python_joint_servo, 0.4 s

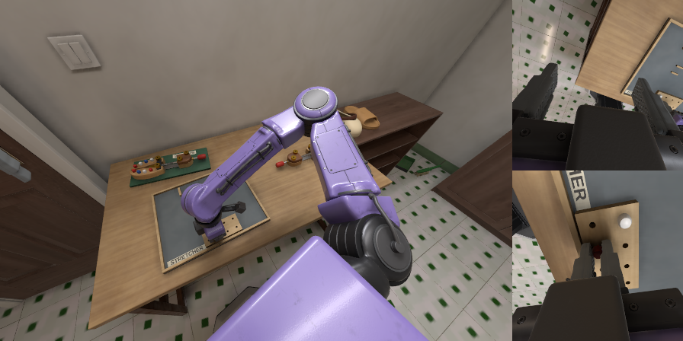R joints 113 34 60 128 -63 -78 30, 354 -84 35, 0 0 -100, 98 -19 0, 13. L joints 142 9 18 57 16 -108 44, 600 240 316, 0 0 -100, 0 -100 0, 94. Torso joints 639. Base. Head -39 49. Camera 111 -49 593, 51 -42 -75, -63 -78 0
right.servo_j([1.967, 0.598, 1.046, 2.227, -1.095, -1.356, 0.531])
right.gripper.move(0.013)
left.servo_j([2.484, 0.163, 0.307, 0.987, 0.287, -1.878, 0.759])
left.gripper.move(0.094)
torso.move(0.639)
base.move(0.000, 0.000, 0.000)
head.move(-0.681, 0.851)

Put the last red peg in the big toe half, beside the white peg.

right.servo_j([2.047, 0.666, 1.092, 2.257, -0.967, -1.439, 0.504])
right.gripper.move(0.000)
left.servo_j([2.485, 0.163, 0.307, 0.990, 0.286, -1.875, 0.759])
head.move(-0.680, 0.851)
